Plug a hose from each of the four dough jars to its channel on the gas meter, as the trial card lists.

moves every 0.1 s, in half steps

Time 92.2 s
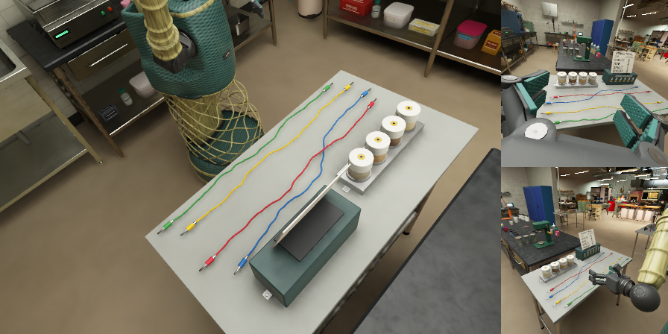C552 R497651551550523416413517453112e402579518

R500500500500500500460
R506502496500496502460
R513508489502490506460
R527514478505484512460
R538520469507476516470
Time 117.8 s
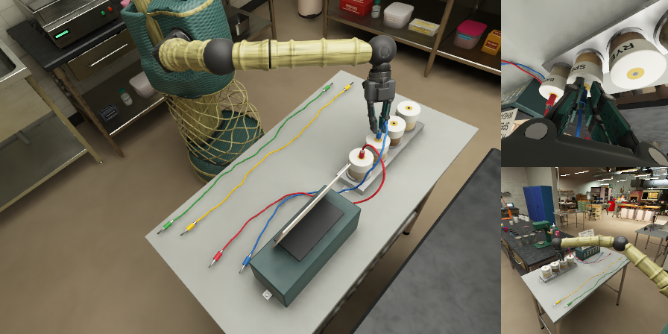C552 R569702432499587451600500499014e451647472

R502554498
R502558498
R502560498
R502560498
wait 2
R502546498
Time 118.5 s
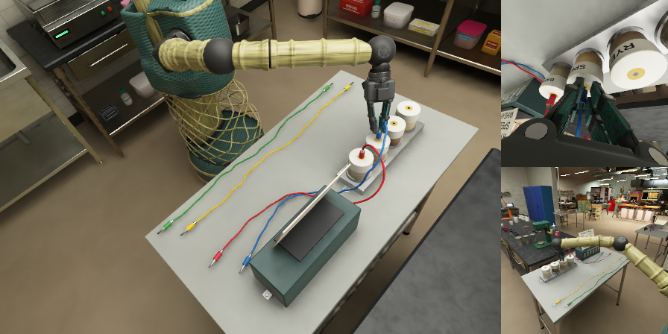C552 R569702432500587450600500498014e451647472

R502532498
R502522498
R500514500
R500512500
hold
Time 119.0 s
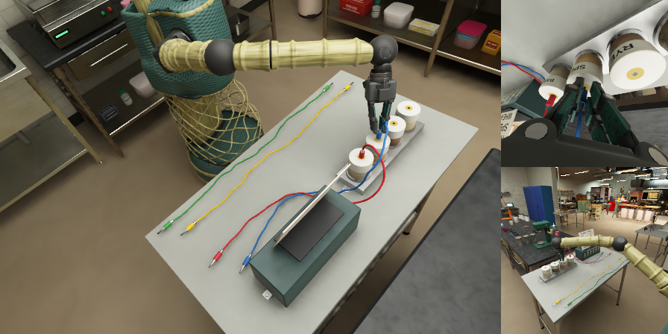C552 R569702432498588453600501499014e452647472

hold
R500506500
R500500500506500502510
R500498500
hold
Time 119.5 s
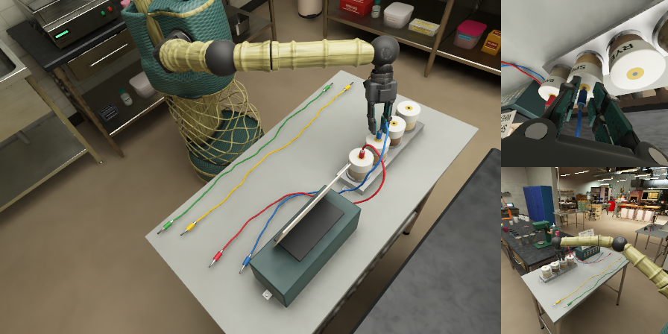C552 R569702432498590456600502499024e452648472

R500498502500500500500
R500498502
R500494500
R500488500
R500484502
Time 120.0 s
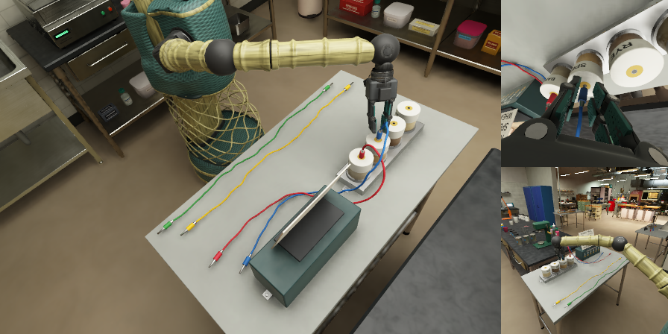C552 R569700432498590456600502499024e452647473

R502484502
hold
R500498500
hold
R500500500500500500476
hold
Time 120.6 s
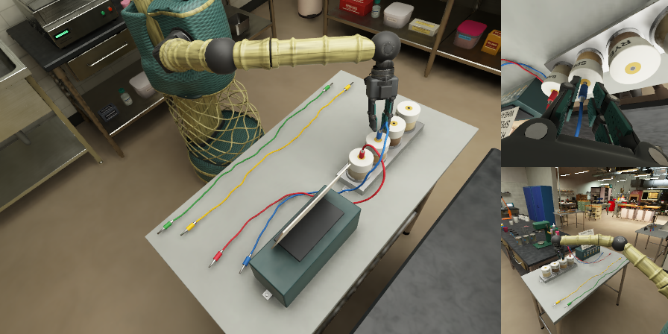C552 R569698432498590456600502499025e452647473

R500500502
hold
hold
hold
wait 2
R498506502498500500500
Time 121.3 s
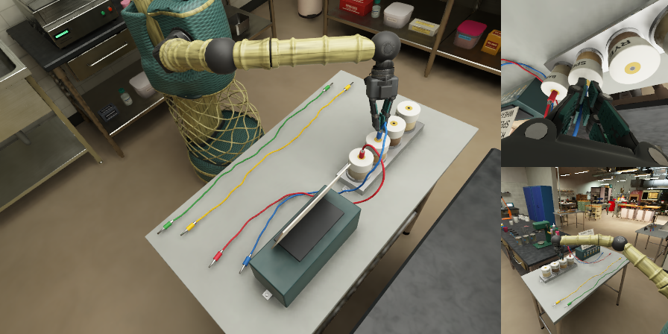C552 R570698432498590456600502499007e452647473

R498514502496500498500
R500522500
R500530498
R502536498502500502500
R502544496
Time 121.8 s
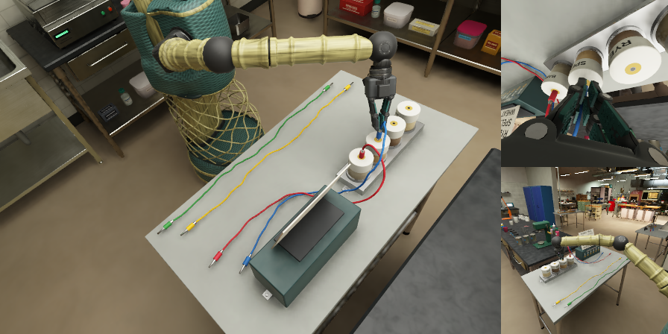C552 R569699433500587451600500499007e451646473

R502552496
R502560496
R502566496
R502572496
R502574496
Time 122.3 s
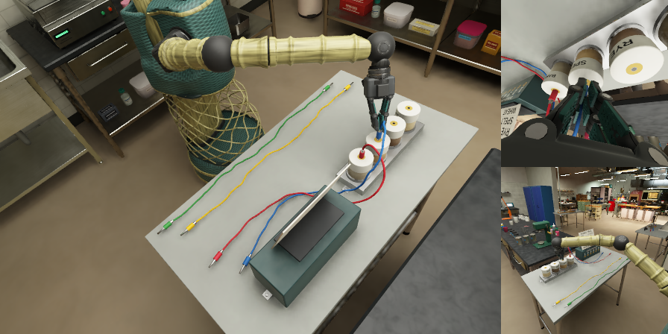C552 R569699433500585448600499499007e451646473

hold
hold
R502576496523502508500
R502580498529502510500
R502580498527500508500
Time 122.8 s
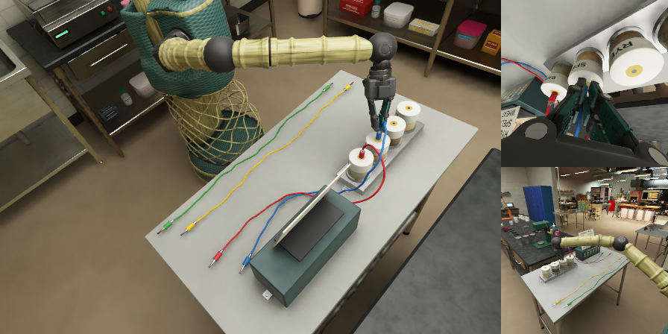C552 R569702433498588453600501498009e452648473

hold
R506506496502500500500
hold
hold
hold
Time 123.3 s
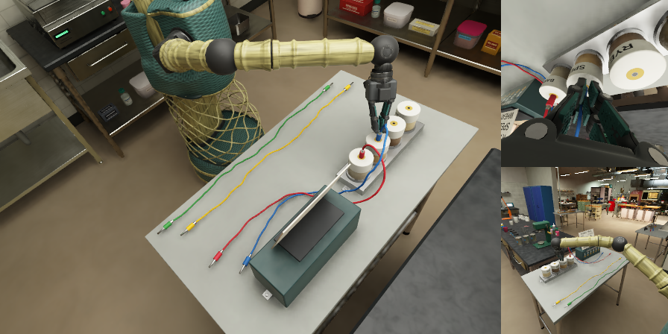C552 R570702432497588453600502498008e453648473

hold
R502502498
R500498498
hold
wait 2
R502496500
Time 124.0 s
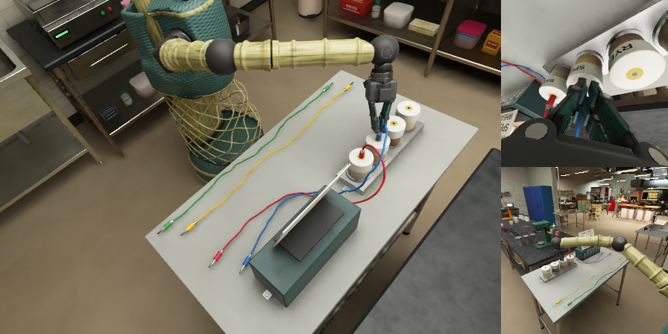C552 R569702432498589454600502498008e452647473

hold
hold
R500492500
R498488500
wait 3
R500492500
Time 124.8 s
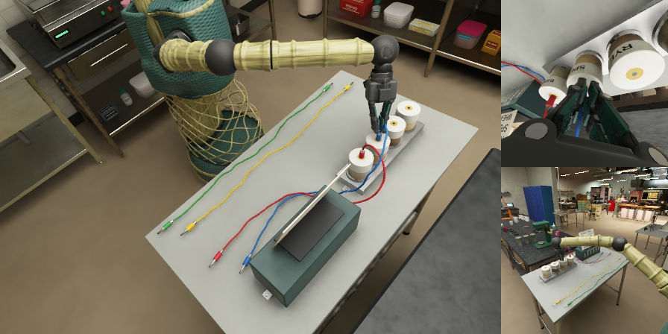C552 R569702432498589454600501498008e452647473

R500496500498500500522
hold
hold
hold
R500498504
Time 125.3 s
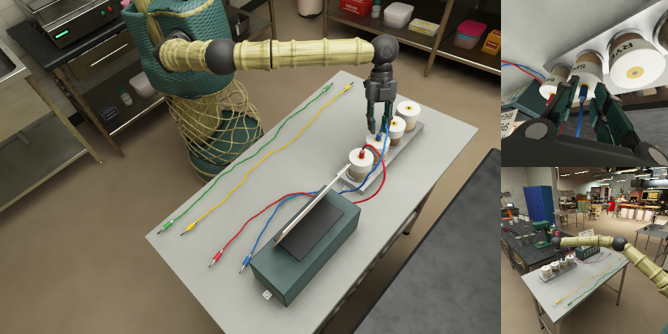C552 R569701432498589454600501498030e452647473

R499488518
R498480536504502498510
R500480556514506493500
R499488570523512488500
R495500573529514486500
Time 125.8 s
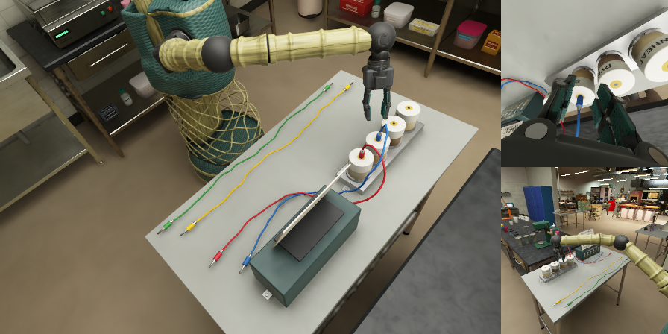C552 R569697446501594465600495492040e450644473

R495508569531514486500
R494512567531514486500
R494514567533514486500
R494512567533514484500
R494512565533516484500
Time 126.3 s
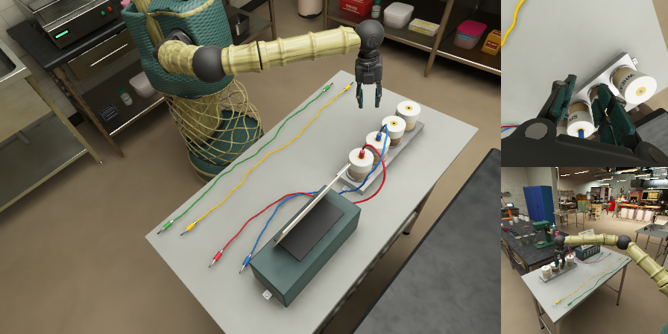C552 R568700464513599492596486476040e442647466

R494512565533514486500
R494512563533514486500
R492512565533514484500
R492514565533514484500
R492514563533514486500
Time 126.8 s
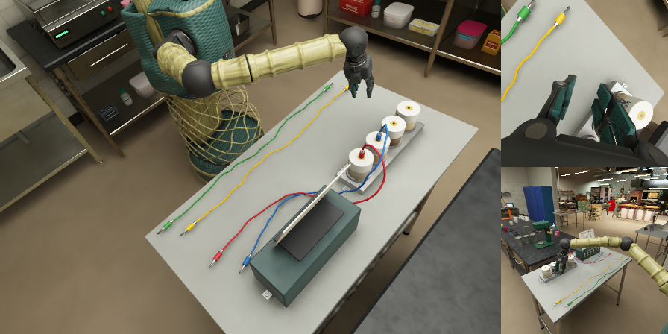C552 R566703482528594518589482458040e433654457

R492514563533514486500
R490516563533514484500
R490514563533514484500
R490516563533514484500
R492516563533514484500
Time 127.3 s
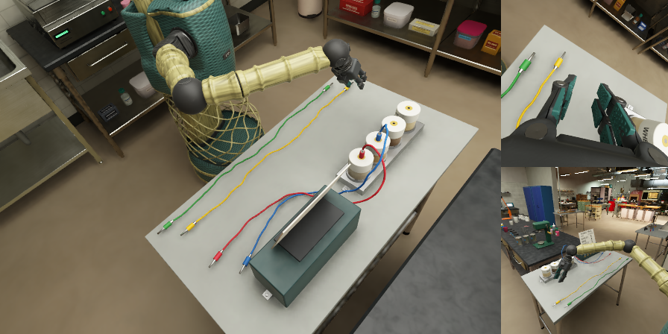C552 R564707499545581539580484442040e423663450

R490516563533514486500
R490518561533514486500
R490522561531514484500
R488528559531514484500
R488536555531514484500
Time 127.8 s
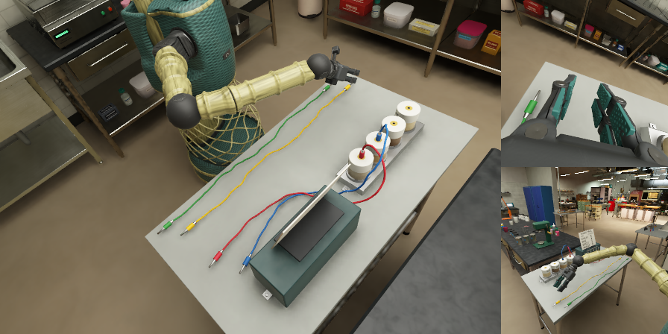C552 R561713516561560552569492428040e415673444

R491540547529514486500
R492538535523510490500
R495528522516506493500
R497518512508504495500
R499510508504502498500
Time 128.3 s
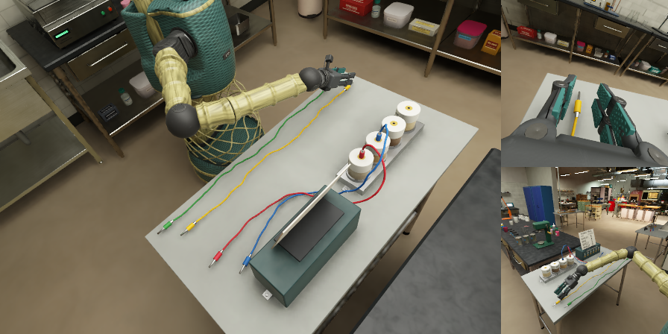C552 R560720523569547555563499422040e412681442

R500504504502500498500
hold
hold
hold
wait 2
R502512500500496500490
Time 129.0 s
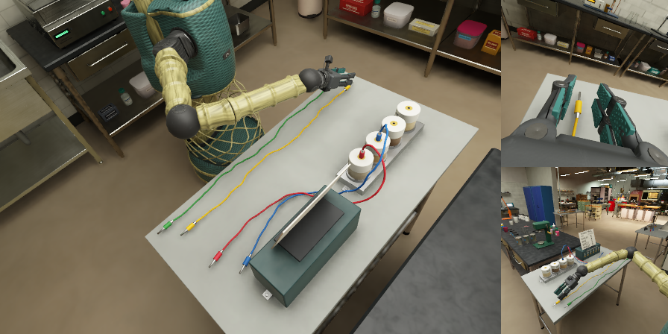C552 R560721523569546556563499423040e412682442

R502526500502494500500
R504542500502492500500
R504546502502490500500
R502540502502492500500
R502528500
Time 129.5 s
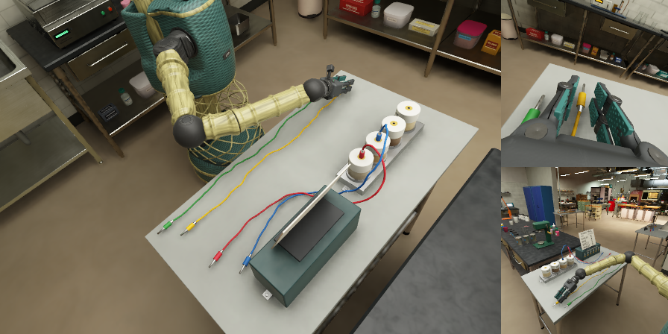C552 R561731523565545562569500427030e414695441

R500512500
hold
R500502502
R500502502500500500470
hold
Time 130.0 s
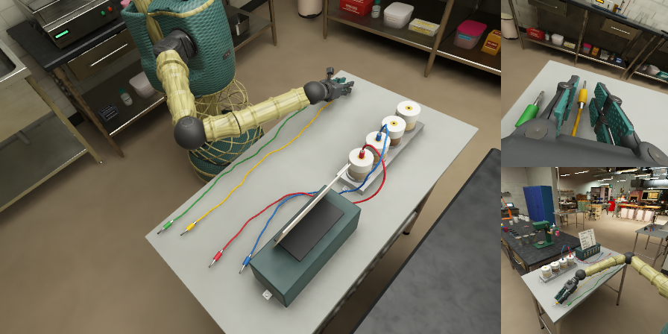C552 R561732522565545562569500428028e414697441

hold
hold
hold
hold
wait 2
R502486500494496502500
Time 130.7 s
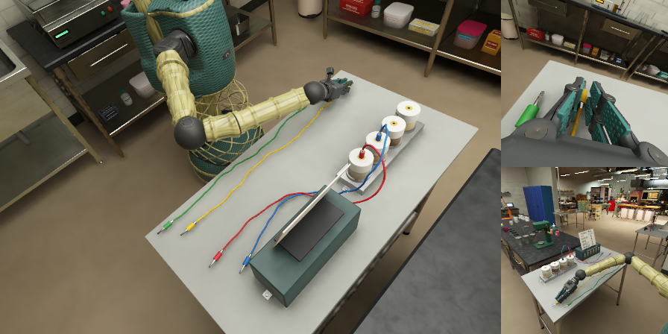C552 R561732522564545562569500428014e414697441

R504468500486492503500
R508446497478488503500
R510432497472484506500
R510422497470482508500
R510422497468482508500
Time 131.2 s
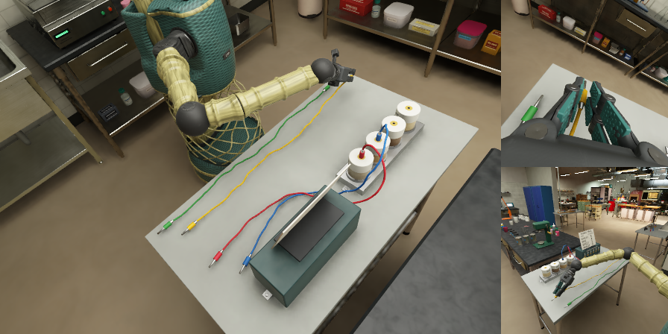C552 R563718522555560559578490438014e420683444

R510424497468482506500
R512428493468482506500
R515436483468482506500
R516444473468482506500
R517454461468482506500
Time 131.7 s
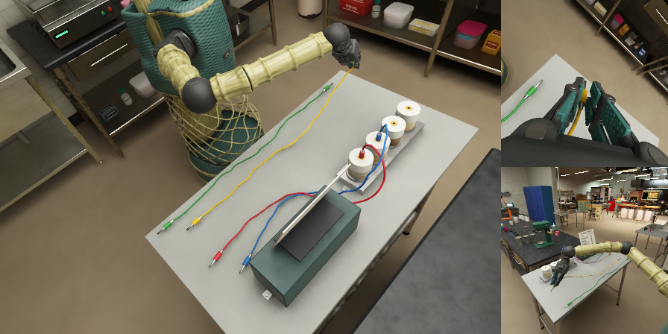C552 R566698516540580545589478460014e430665452

R519464451468482506500
R520474439468482506500
R521480430468482506500
R521484428468482506500
R521484428468482506500
